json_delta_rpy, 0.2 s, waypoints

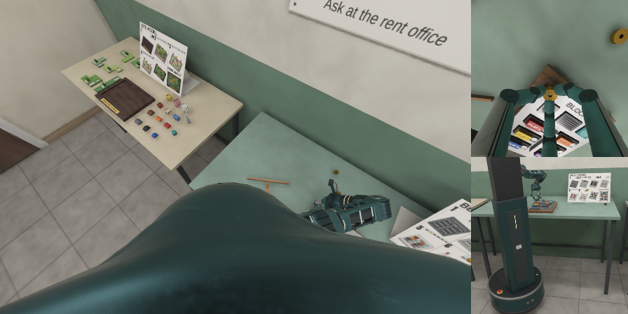R 195 -420 909, -1 1 -100, -59 -81 0, 16, tips 0 -16 151, 15 9 152, -14 8 152. Base. Head -7 62. Camera 94 -8 1707, 47 -5 -88, -12 -99 0

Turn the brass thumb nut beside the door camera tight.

{"arm": {"position": {"x": -0.1, "y": -2.2, "z": 0.9}, "rotation": {"roll": -0.4, "pitch": -0.6, "yaw": -30.0}, "grip": 0.17, "thumb": {"thumb_x": 0.0, "thumb_y": 28.8, "thumb_z": -18.8}, "index": {"index_x": -36.7, "index_y": -20.8, "index_z": -32.4}, "middle": {"middle_x": 35.4, "middle_y": -20.6, "middle_z": -30.6}}, "base": {"forward": -0.1, "left": 0.0, "turn_left": 0.0}}
